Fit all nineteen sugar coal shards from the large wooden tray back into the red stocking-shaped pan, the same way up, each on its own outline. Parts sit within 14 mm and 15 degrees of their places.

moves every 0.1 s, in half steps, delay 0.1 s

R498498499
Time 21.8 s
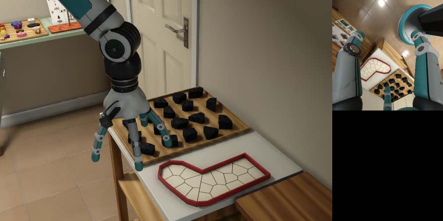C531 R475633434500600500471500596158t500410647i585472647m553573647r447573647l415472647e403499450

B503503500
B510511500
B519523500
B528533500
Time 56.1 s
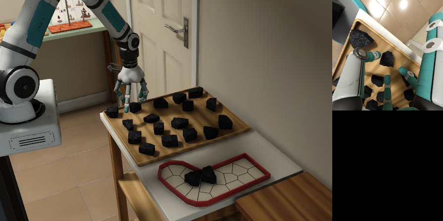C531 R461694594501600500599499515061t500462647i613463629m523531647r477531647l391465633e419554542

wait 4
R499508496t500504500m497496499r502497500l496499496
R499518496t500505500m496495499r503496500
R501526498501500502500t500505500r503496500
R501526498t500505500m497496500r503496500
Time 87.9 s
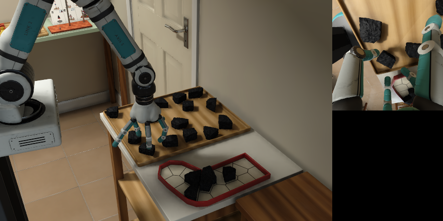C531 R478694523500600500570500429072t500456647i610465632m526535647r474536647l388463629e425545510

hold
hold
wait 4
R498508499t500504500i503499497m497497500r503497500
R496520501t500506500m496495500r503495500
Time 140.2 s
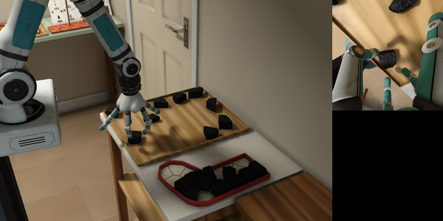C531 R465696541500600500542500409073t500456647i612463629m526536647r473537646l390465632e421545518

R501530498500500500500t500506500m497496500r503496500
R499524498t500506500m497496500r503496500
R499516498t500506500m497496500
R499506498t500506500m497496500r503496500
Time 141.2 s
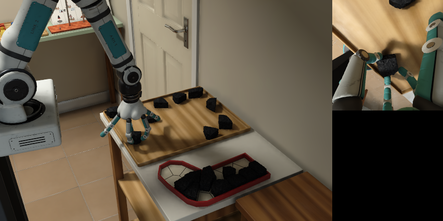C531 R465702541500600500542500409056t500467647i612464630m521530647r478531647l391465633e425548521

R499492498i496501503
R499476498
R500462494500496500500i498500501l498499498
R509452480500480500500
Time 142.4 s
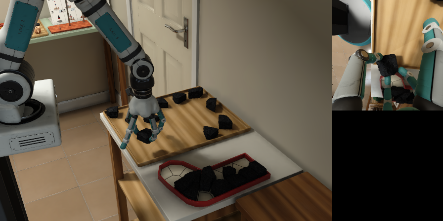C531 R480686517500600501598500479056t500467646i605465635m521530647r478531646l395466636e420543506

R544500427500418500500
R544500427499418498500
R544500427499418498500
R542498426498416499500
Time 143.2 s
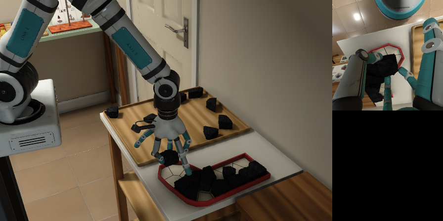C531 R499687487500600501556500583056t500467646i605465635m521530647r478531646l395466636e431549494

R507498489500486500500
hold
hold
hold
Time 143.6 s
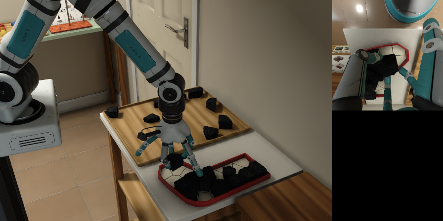C531 R500687484500600501547500588056t500467646i605465635m521530647r478531646l395466636e432549494

hold
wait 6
R494510498502506492500
R491524496504510486500
R489532495504506485500
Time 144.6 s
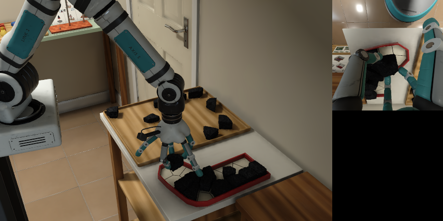C531 R500689484503600501550497587056t500467646i605465635m521530647r478531646l395466636e432549493

R492534498504502486500
R494532498503500490500
R496530499502500492500
R499526498
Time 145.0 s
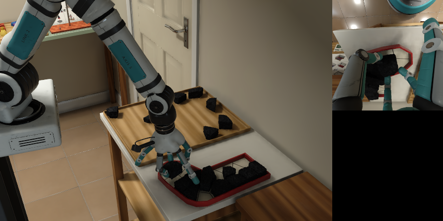C531 R499697484513599504551490586056t500467646i605465635m521530647r478531646l395466636e434551492

R499522498
R500516494
R501510490
R500504492
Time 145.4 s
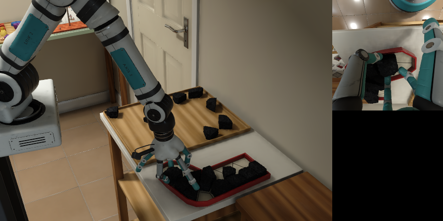C531 R499701483513599504551490586056t500467646i605465635m521530647r478531646l395466636e437553490

Rt500502500i500500501m498498499r502499500
hold
hold
R500498500t500501499l497499498
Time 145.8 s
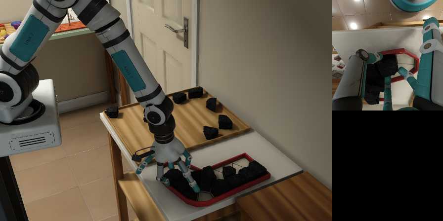C531 R499701483513599504551490586056t500467647i606465635m521530647r478532647l395466636e437553490

R500496500t500500499i500500499m500499500r501499500l499500499
R502496501t500500499i501500499m500501500r500501500l501500500
R504496501t500499500m501501500r499501500l501500501
R504496501m501501500r499501500l503501502
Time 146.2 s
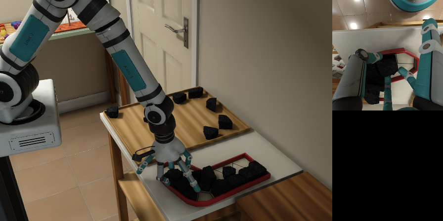C531 R500701483513599504551490585058t500466646i606465635m522531647r478532647l395466636e437553490

R502494501t500499500m501501500r499501500
R500490500t500496500i501500499m502503500r498503500l499500499
R498484501500498500500t500493500i502499498m503503500r497504500l494498495
R496478507500494500500i504499497m502502500r498502500l495499496
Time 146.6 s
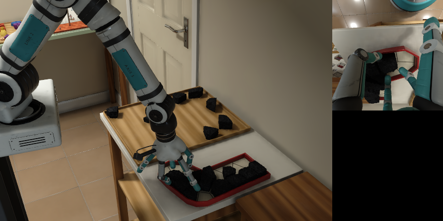C531 R501700483513599504551490586063t500464646i607465634m523533647r476534647l399467639e436552491

R493472519500486500500i504499496r499500500l491497493
R488470546500468500500i503499497r500498500
R480470576498450501500i501500498r501498500l493498494
R474480601496436501500i504499496
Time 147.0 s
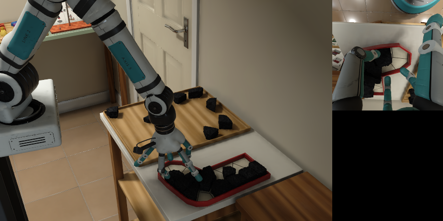C531 R499694490512599506535490593068t500459647i609465633m524534647r475535647l393465634e431549495

R472490615496428501500i504499496l496499496
R471496619498424501500
R471496619498422499500l494498494
R471498619498422499500
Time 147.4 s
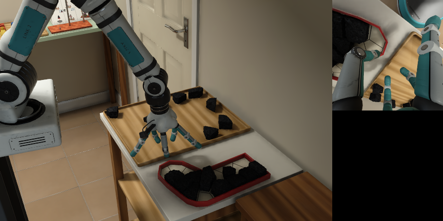C531 R493692515508599507481494598067t500459647i609465633m524534647r476534647l392465634e428547506

R471498619498422499500l494498494
R471500619499422498500l496499496
R471500619499424498500
R472502617499424498500l496499496
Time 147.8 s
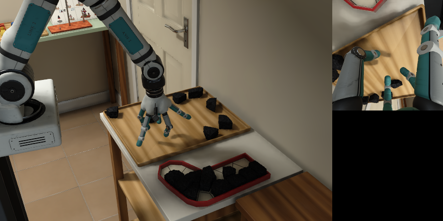C531 R487692542504600508429497570067t500459647i608465633m524534647r476534647l390465632e427548517

R472504615501424498500
R477504604501432498500l496498496
R480504586501444498500
R488504555502464499500
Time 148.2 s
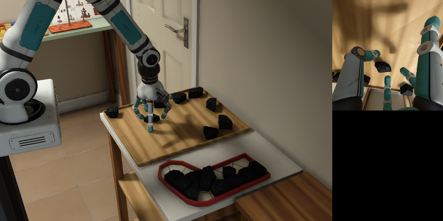C531 R481693566502600508403500524067t500459647i608465633m524534647r476534647l390464631e427551528

R493504527502482499500
R497500510502492499500
hold
hold
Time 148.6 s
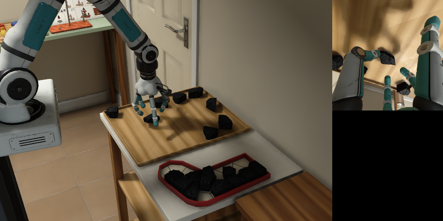C531 R480694572501600509401501510067t500459647i608465633m524534647r476534647l388463630e427552530

hold
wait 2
R499498496
hold
hold
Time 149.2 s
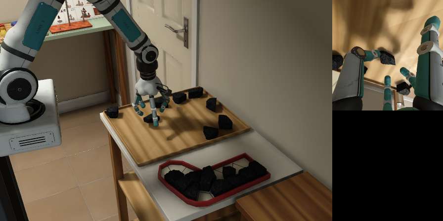C531 R480694572501600509401500511067t500459647i608465633m524534647r476534647l388463630e427552529

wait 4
R501510498500498500500t500503500m498497500r502497500l499500499
R502524499499496502500t500505500m497495500r503496500
R502532499r503496500
R502534499500498500500t500505500m497495500r503496500
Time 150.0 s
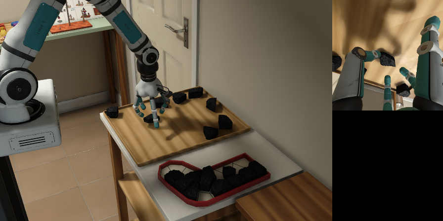C531 R481698572500600508400499509060t500462647i608465633m523531647r477531647l389464631e430554531

R501526498t500505500m497496500r503496500
R499516498t500505500m497496500r503496500
R499508498t500505500m497496500r503496500
Rt500505500m497496500r503496500
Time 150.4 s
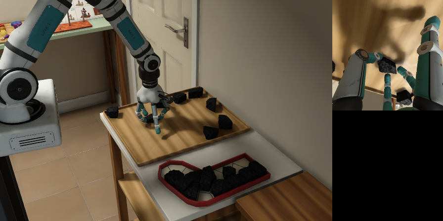C531 R481703572500600508400500508049t500468646i608465633m519526647r481526647l389464631e432557533

Rt500505500m497496500r503496500
Rt500501499m499499499r501499499
Rt500502499i503499497m498498499r502498499l499500499
Ri502499498l501500500
R499496498i501499499
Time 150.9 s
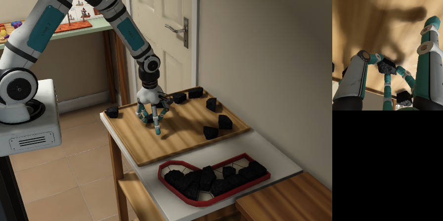C531 R481703572500600508400500508045t500470647i608465633m518524647r482525647l391465633e433557533

R499490498
R499476498i501500499l498500498
R500462492500506500500
R503452472500520500500
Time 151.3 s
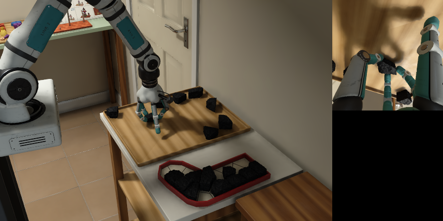C531 R481700571501600508400500509045t500470647i607465634m518524647r482525647l395466636e430554531

R506448446500538500500
R511452410500562500500
R516460384500584500500
R517474370500594500500
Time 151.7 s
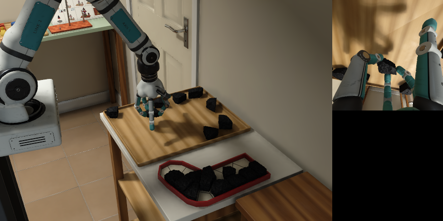C531 R483690557504600508410500544045t500470647i606466636m518524647r482525647l395466636e424547520

R519488364498598499500
R519496362498600499500
R519500364498600499500
R519500364498600499500
